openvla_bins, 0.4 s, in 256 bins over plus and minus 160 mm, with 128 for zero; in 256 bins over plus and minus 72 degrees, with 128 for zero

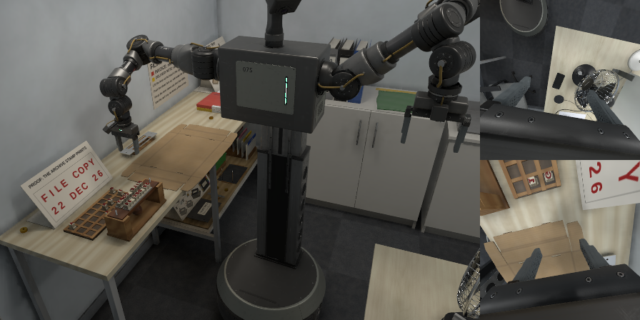R -483 -45 1683, 2 85 52, -93 -18 33, 74. L 473 -44 964, 2 85 52, 91 20 -36, 110. Base. Camera 976, -2 -85 -52

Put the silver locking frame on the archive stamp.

119 94 194 128 128 128 171 128 128 128 128 128 128 255 128 128 128
